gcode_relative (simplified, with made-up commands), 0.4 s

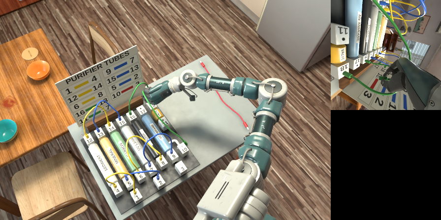R 570 -395 983, 87 -9 -49, 7 100 -6, 0, tips 15 37 124, 16 59 125, 7 45 63, -10 42 56, -22 42 51. Base. Camera 132 190 2092, 25 -43 -87, -87 -49 -1

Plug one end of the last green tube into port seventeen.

G91 G1 X14.2 Y12.8 Z-52.2 A10.6 B4.6 C-9.7 S0.0
